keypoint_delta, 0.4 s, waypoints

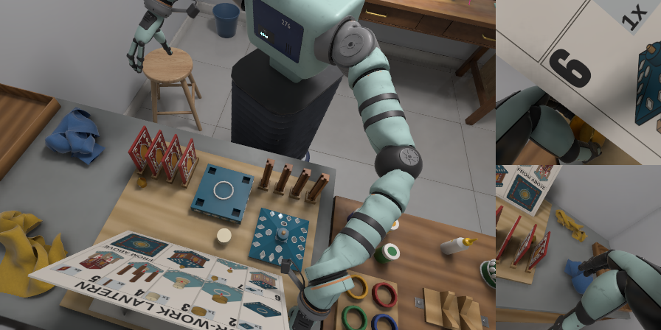R -211 491 589, 0 100 0, -70 0 -71, 81, tips 13 -10 103, 18 89 104, 3 90 105. L 142 707 -19, 0 100 0, 38 0 92, 40, tips 13 -11 104, 18 -64 105, 3 -64 105. Base. Camera 1543, 6 87 50, 100 -7 0

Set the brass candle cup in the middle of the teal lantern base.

R500500500 L499489501493501485505501514t500491499i500506499m500505499 B500500500
